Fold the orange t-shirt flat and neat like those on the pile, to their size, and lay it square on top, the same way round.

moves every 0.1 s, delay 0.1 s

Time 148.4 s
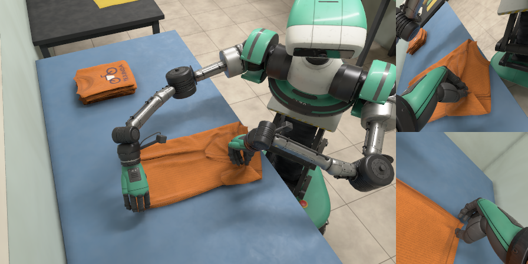C548 R457731391495600498530500405027t514526624i521567626m503568626r487568621l472570610e486693488 L540728428505599487546486412000t515459625i522448626m504451626r488453622l472451609e624700393

R500500500
R500501501
R500502502501500500500
R500503503
R500505503501500501500
R500506504501500501500
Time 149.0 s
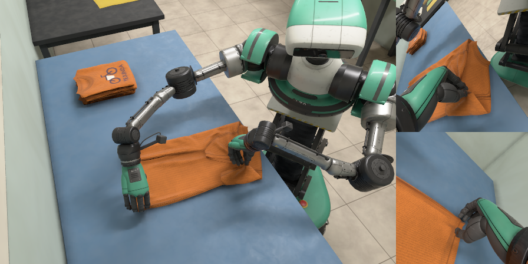C548 R457732392495600499530501405026t514526624i521568625m503568626r487568621l472570610e486693489 L540728428505599487546486412000t515459625i522448626m504451626r488453622l472451609e624700393

R500506503
R500506502501500500500
R501506501
R501506500
R500505500
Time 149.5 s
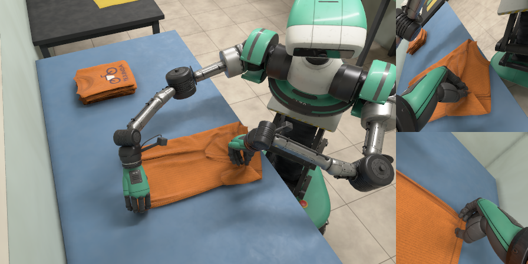C548 R457735393494600500530502405026t514526624i521567625m503568626r487568621l472570610e486694490 L540728428505599487546486412000t515459625i522448626m504451626r488453622l472451609e624700393

Rm501500500
hold
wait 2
R500504501t501503500i500497500m500496500r500496500l501495500
R500504502t501504500
R499504503i500497500m500495500r500495500l500494500
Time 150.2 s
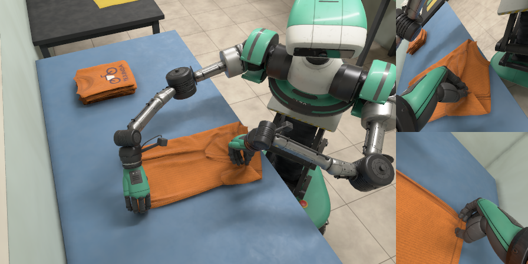C548 R458735393494600500530501405023t515528624i521565625m504565625r487566621l472567610e486695490 L541728428505599487546486412000t515459625i522448626m504451626r488453622l472451609e624700393

Rt500504500i500497500m500496500r500495500l500494500
R498504503m500496500r500495500l500494500
R498503504t500503500i500497500m500496500r500495500l500494500
Rt500503500m500496500r500495500l500494500
R498503503t500503501i500497501m500496501r500495500l500494500
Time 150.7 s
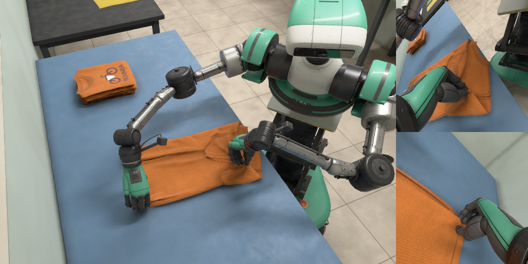C548 R457735394494600500530502405013t515532624i521561625m504559625r487559621l472559610e486695490 L541728428505599487546486412000t515459625i522448626m504451626r488453622l472451609e624700393

R498503504t500503501m500496501r500495500l500494499
Rt500504500i500497500m500495500r500495500l500494499
R499504503t500506500i500495500m500494500r500495500
Rt500506500i500495500m500494500r500495500
R499504502t500506499i500495500m500494499r500496500
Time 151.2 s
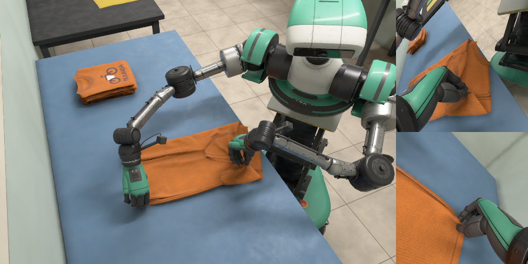C548 R457735395494600500530502405003t515537625i521557625m504552626r487551622l472550609e485695491 L541727428505599487546486412000t515459625i522448626m504451626r488453622l472451609e624700393

Rt500505499i500494499m500498499
Rt500504499i500493499
Ri500493499
Rt501513496i500494498m500495498
Rt503530488i499486494m501490496
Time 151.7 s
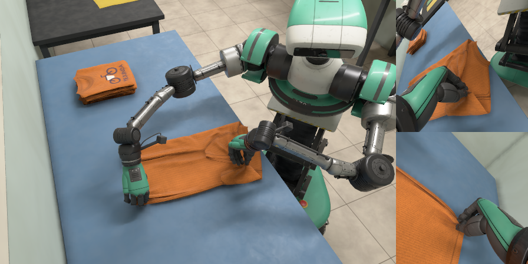C548 R457735395494600500530502405000t515537626i521552626m504551626r487547622l472549609e485695492 L541727428505599487546486412000t515459625i522448626m504451626r488453622l472451609e624700393

Rt506543477i498478489m501486493
Rt506546473i497476487m501485492
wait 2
R499499501
R499494501
R498491502499500499500
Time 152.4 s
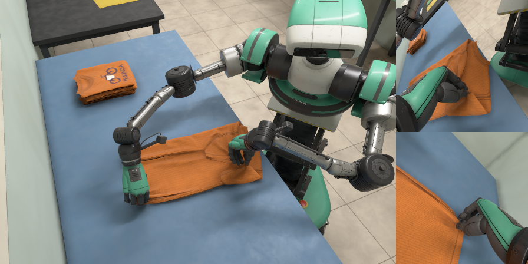C548 R457735395494600500530502405000t515540625i521553626m505551626r487547622l472549609e485695492 L541728428505599487546486412000t515459625i522448626m504451626r488453622l472451609e624700393

R499490503497500499500
R499493504495500498500
R499495504494500497500
R498497503493500496500
R498498503493500497500
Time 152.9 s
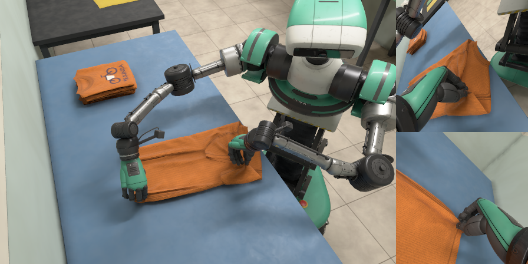C548 R456731396497600494530495405000t515540625i521553626m505550626r487547622l472549609e484695495 L541727428505599487546486412000t515459625i522448626m504451626r488453622l472451609e624700393

Re498500507 L500500500
R500500501499500499500
hold
hold
hold
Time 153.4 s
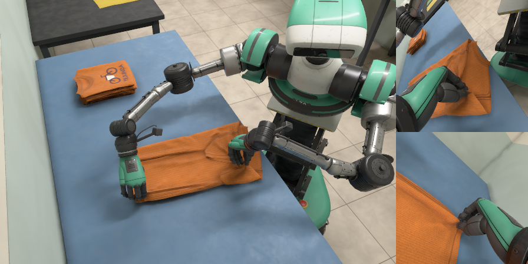C548 R455731397500599488530489405000t515541625i521554626m505550626r487547622l472549609e484696498 L540727428505599487546486412000t515459625i522448626m504451626r488453622l472451609e624700393

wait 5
R500499501499500500500 L499499502501499500500
R500498502498500499500 L499497504501498500500
R499497503497500499500 L498496506501497501500
R499496504497499499500 L497496507501497501500
R498496505496500498500 L496496509501496501500
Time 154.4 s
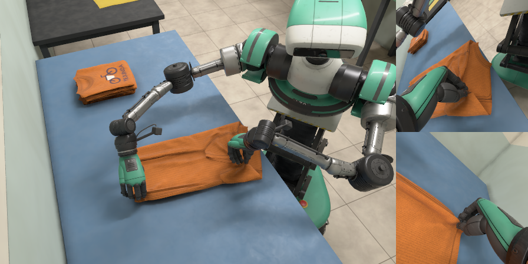C548 R455730397501599486529486405000t515541625i521554626m505550626r487547622l472549609e483696499 L540727429505599488548487413000t515459625i522448626m504451626r488453622l472451609e624700393

R498496505496500498500 L496496510501496501500
R498497505495500498500 L496495510502495502500
R499496505495500498500 L496495511502494502500
R498497506495500497500 L495496512502494502500
R498497506494500497500 L495497513502494502500
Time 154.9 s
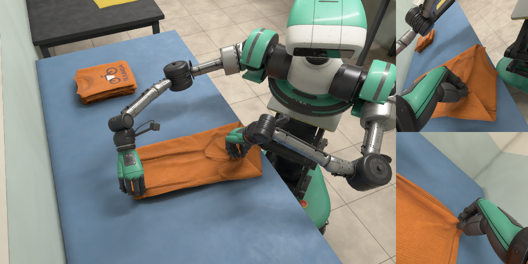C548 R455729400504597478529478407000t515541625i521554626m505550626r487547622l472549609e483697504 L538725434504600492556491417000t515459625i522448626m504451626r488453622l472451609e623701393

R497498507494500497500 L494497513502493501500
R497498507494500497500 L494497514502493501500
R498499507494500497500 L494498515502493502500
R497499507494500497500 L495500515501493502500i496527486
R497500507494500497500 L494500514501492501500
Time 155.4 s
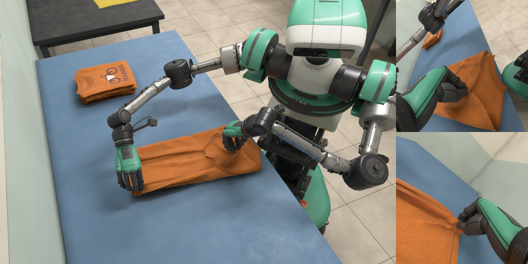C548 R453727403509594467528466410000t515541625i521554626m505550626r487547622l472549609e483699510 L535723442502600495565495424000t515459625i522448626m504451626r488453622l472451609e621701394

R498500507493500497500 L494500514502492501500
R498501507494500497500 L494501514502493501500
R497501507494500497500 L495502514501493501500
R497500506494500497500 L495501513501493501500
R498501506495500497500 L495501512501493501500e496497501
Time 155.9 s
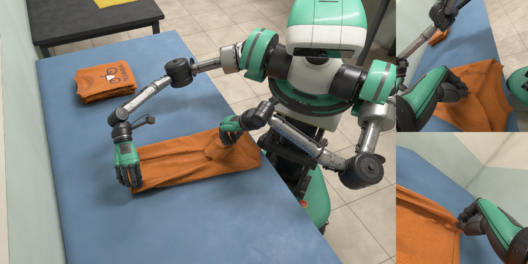C548 R452727406514589457526455415000t515541625i521554626m505550626r487547622l472549609e483702515 L532724449501600498575498434000t515459625i522448626m504451626r488453622l472451609e618702396

R498501506495500498500 L496502512501494501500
R498502506496500498500 L496502511501494501500
R498502505496500498500 L497502509501495500500
R499502504497500498500 L497502508501496500500
R499501503497500499500 L497503507500496501500
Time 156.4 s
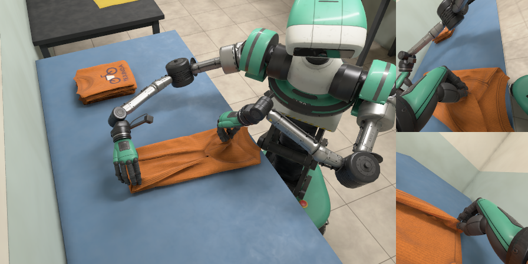C548 R451728408517585449524447419000t515541625i521554626m505550626r487547622l472549609e484704518 L529725455500600500582500443000t515459625i522448626m504451626r488453622l472451609e616702397

R500501503498500499500 L498502506500497501500
L499500503500498500500
L500500501
hold
hold
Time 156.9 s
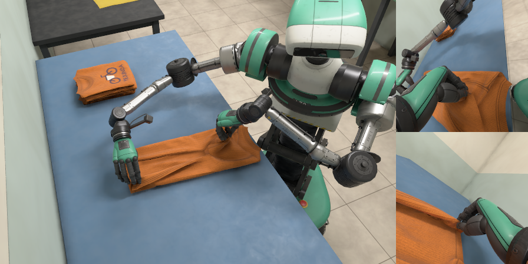C548 R451728409518583447523444420000t515541625i521554626m505550626r487547622l472549609e484705519 L528726457500600500584500446000t515459625i522448626m504451626r488453622l472451609e615702397

R500500500
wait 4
R500500500 L499501502500499500500
R500501501501500501500 L498502503
R500502501502500501500 L496503504500498500500
R499503501503500501500 L495504505500497500500
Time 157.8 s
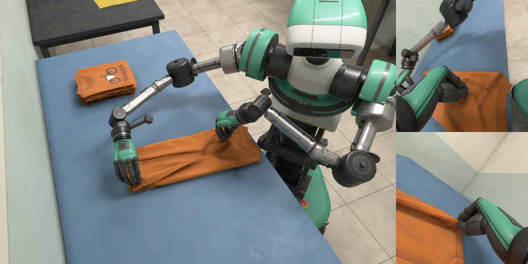C548 R451729410518583448523445420000t515541625i521554626m505550626r487547622l472549609e484705519 L528726458500600500585500447000t515459625i522448626m504451626r488453622l472451609e614702398

R499504502503500502500 L495505507500497500500
R499504502503500502500 L495506507500497500500
R499503502503500502500 L495506507500497500500
R499503501503500501500 L495505506500497500500
R500503501503500501500 L496504505500497501500
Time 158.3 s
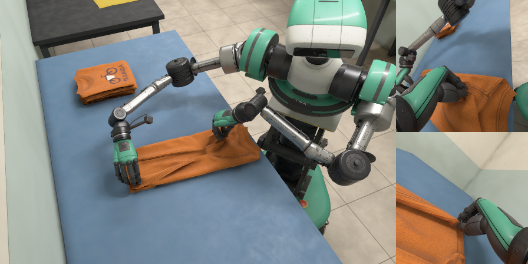C548 R450731410516586452524449417000t515541625i521554626m505550626r487547622l472549609e484704519 L525729461500600500587500451000t515459625i522448626m504451626r488453622l472451609e612703400

R500502501502500501500 L497503504
L498501502
hold
R500500500
hold
Rt506542475 Li496526486
R500499500502500501500t504530484i498485492m500494495r500506501l499506501 L499499502t504469483i497517492m501506495r499495501l499495500
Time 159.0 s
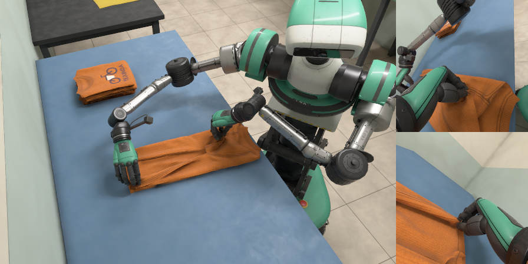C548 R450732411515588454525452416000t515541625i521554626m505550626r487547622l472549609e484704519 L524731463499600500589501454000t515458625i522448626m504451626r488453622l472451609e610704401

R500499500503500501500t501503497i499506500m499511500r499513501l498515502 L497499504t501495496i499499498m500491500r500489500l498486501
R500498500504500502500t500483500i500518500m500518500r500523500l500521501 L496498505t499515499i498486499m501485500r499480500l500480500
R501498500504500502500t501477500i501518499m500515499r500516500 L495497505t499519500i497483500m501486500r500483500l501485500
R501496499505500503500t500478501m500514499r501509499l501508499e497491497 L494494506500499500500t500520500i497485499m501487499l501492499
R501496499506500503500t500491500i500504499m500507499r501506499l501506499 L494491506500498499500t500508501i499494500m500493500r501496500l501496499
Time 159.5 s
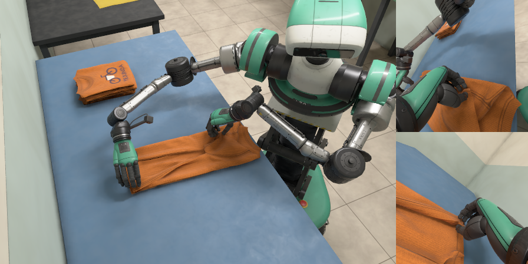C548 R450732411513590459526457413023t515529624i521569626m504566626r487567622l471569610e483703518 L522730465499600500589501454017t515468624i522436626m504437626r487435622l471433610e608703402

R501494499507500503500t500499500m500504500 L494489505500497500500t500501500i499500500e492488502
R501494498507500503500r500503500 L495488502500497500500e494485499
R501492497507500503500 L497487500500498500500i500501500e496484498
R502493496507500503500 L498487499500498500500m500501500e498485498
R503492496507500504500 L499487499e499485497
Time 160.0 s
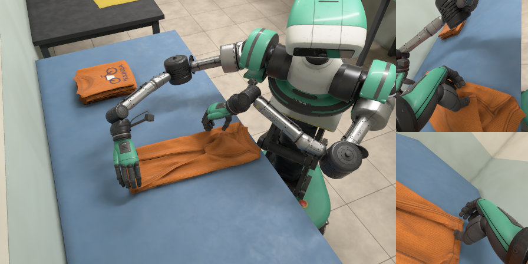C548 R450730410508595471528470409037t515521624i521573625m504573625r487573621l472575609e482699515 L519725466500600500590500457030t515476624i520431626m504430625r488431622l472429609e605697403

R503493496507500504500 L500488498500499500500e500485497
R502494496506500503500 L500489497500499500500e502486496
R502494495505500502500 L500490496500499500500e502486497
R503496495504500502500 L501492497500499500500
R502496496503500502500 L501494497
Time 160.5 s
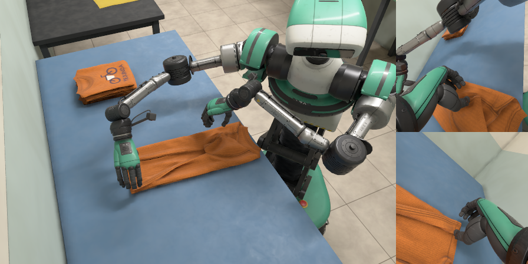C548 R451727408503598482529482406037t515521624i521573625m504573625r487573621l472575609e482695510 L519719465500600500591500459030t515476624i521431625m504431625r488431622l472429609e605690401

L501497498
hold
hold
hold
R502499499501500500500
R504500498503500500500
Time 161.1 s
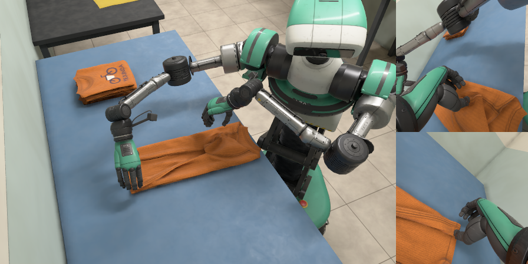C548 R451726408501599485530485406037t515521624i521573625m504573625r487573621l472575609e482695508 L519717464500600500592500460030t515476624i521431625m504431625r488431622l472429609e605689401

R506500497504500501500
R506500498505500502500
R507501498506499502500
R507502498507499502500
R507503498507500502500
